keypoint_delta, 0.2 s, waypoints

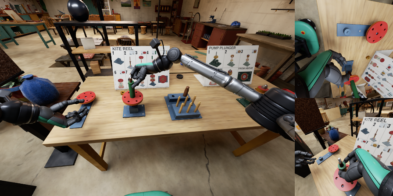R -70 266 387, -57 71 -42, -58 1 82, 11, tips 15 28 124, 15 64 125, 6 45 63, -10 43 56, -22 42 51. L -272 315 286, 67 13 73, 9 -99 10, 32, tips 16 -24 124, 24 -70 126, 6 -71 125, -10 -40 66, -22 -39 59. Base. Head -5 32. Camera 1247, 1 68 73, 100 -2 0

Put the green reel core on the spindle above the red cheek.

R500500500503500496497500504t500498500i500502500m500500500r500499500l500500500 L500500500t500500500i500500500m500501500r500501499l500500500 B500500500 E501499
